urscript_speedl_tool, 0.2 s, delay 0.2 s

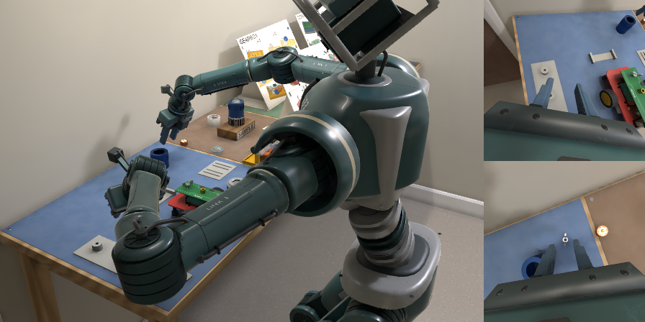R -239 681 1454, -34 90 27, 63 0 78, 34. L -257 611 934, -37 74 56, 84 0 55, 42. Base. Camera 745, 0 47 88, 100 0 0

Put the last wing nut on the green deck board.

speedl(in_tool([-0.002, 0.000, 0.021, 0.01, 0.00, -0.02]), a=5) # right
rq_move(177) # right
speedl(in_tool([0.000, 0.000, 0.000, 0.00, 0.00, 0.00]), a=5) # left
rq_move(158) # left
set_base([0.000, 0.000, 0.00])
